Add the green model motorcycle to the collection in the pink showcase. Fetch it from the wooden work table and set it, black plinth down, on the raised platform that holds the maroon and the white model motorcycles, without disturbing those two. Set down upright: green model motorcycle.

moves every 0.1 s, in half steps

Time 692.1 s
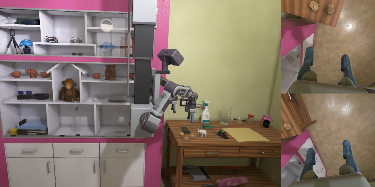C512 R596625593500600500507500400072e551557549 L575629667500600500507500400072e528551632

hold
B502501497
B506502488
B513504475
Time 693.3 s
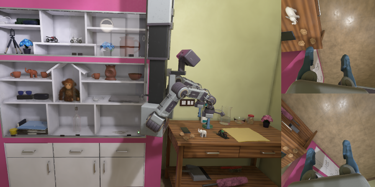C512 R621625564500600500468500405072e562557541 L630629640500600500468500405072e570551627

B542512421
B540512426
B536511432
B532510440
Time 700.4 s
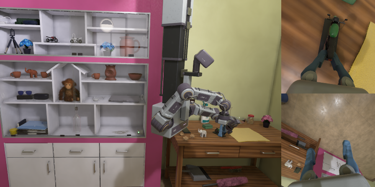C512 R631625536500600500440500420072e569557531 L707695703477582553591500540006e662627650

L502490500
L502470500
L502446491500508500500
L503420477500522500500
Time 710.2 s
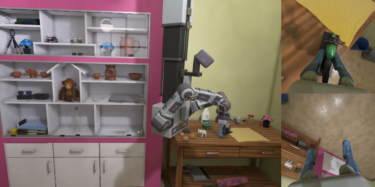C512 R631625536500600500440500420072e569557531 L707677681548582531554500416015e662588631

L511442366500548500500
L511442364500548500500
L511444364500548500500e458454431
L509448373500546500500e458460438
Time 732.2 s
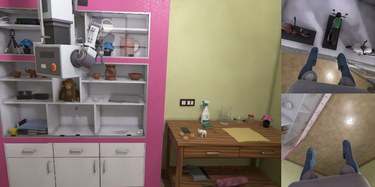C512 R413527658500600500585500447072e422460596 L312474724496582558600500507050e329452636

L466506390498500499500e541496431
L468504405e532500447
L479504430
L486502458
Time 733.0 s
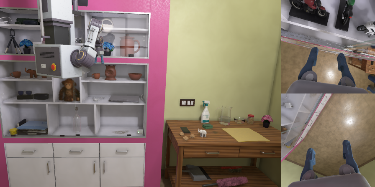C512 R413527658500600500585500447072e422460596 L306475703496582557600500506050e335452624

hold
hold
hold
hold
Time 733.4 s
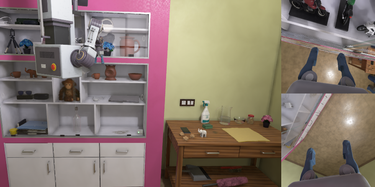C512 R413527658500600500585500447072e422460596 L306475703496582557600500506050e335452625

hold
hold
hold
hold
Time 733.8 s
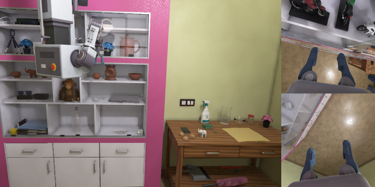C512 R413527658500600500585500447072e422460596 L306475703496582557600500506050e335452625

done
